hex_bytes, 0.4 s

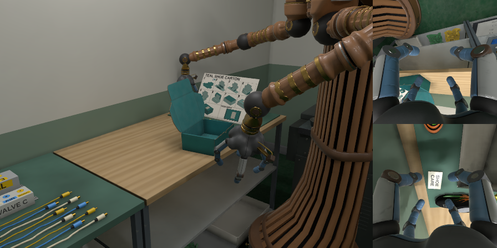R -12 550 2114, 0 100 0, 1 0 -100, 94, tips 0 -57 179, 57 0 178, 0 57 179, -57 0 178. L 184 511 1002, -10 92 38, -20 36 -91, 109, tips 0 64 179, 64 0 179, 0 -64 179, -65 0 179. Base. Camera 642, 0 33 94, 100 1 0

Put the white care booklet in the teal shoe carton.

7EF80DA9980580588E8718007D681383E80081480084F8147C28008147FC801802800800800707800800800800800800800800800800800800800800800
